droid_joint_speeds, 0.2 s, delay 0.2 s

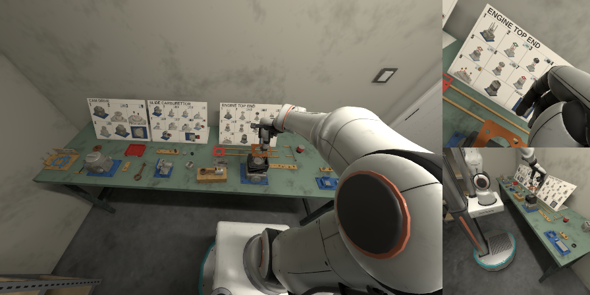R joints 8 -7 130 9 25 -25, 551 -19 1068, -1 4 -100, 100 -2 -1, 40, tips 20 25 169, 21 111 173, 9 62 105, -14 57 94, -30 56 84. Torso joints 571. Base. Head 3 49. Camera 18 161 1634, 65 3 -76, 5 -100 0

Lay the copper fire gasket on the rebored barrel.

[0.26, -0.01, 0.04, 0.77, 0.25, -0.85, 0.54, 0.014, -0.003, 0.004, -0.003, 0.021, 0.002, 0.000, 0.000, 0.000, 0.000, 0.000, 0.000, 0.000, 0.000, 0.000, 0.000, 0.000, 0.000, 0.00, 0.00, 0.00]
